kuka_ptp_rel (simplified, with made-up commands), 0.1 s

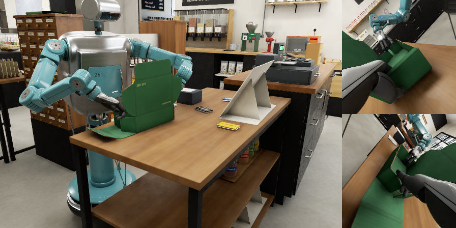R joints 47 35 -29 102 -109 80 132, 524 -165 47, 20 1 -98, 15 99 5, 0, tips 65 95 79, 23 70 100, 5 72 105. L joints 78 44 -77 92 104 -55 -47, 515 128 31, 1 -9 -100, -13 99 -9, 8, tips 15 -38 123, 22 -60 124, 4 -61 123. Torso joints 244. Base. Camera 1520 -668 425, -73 61 -30, 64 77 0

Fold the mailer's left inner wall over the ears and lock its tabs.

L: PTP_REL {A1 1.63, A2 -1.08, A3 -1.59, A4 -0.08, A5 -1.88, A6 -1.11, A7 2.46}
L: GRIP(0.2)
